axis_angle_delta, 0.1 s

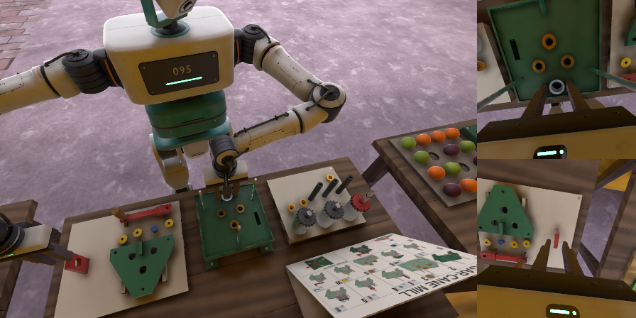R 408 -453 119, 0 0 -100, -10 -100 0, 30. L 364 45 74, 1 1 -100, -11 -99 -1, 49. Base. Camera 688 -46 760, -54 22 -81, 35 94 2

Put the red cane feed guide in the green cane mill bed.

right position: 0.0 0.0 -0.6
left position: -0.1 -0.1 1.0; rotation: 0.35 -0.94 0.02 0.1
base: 0.0 0.0 0.0
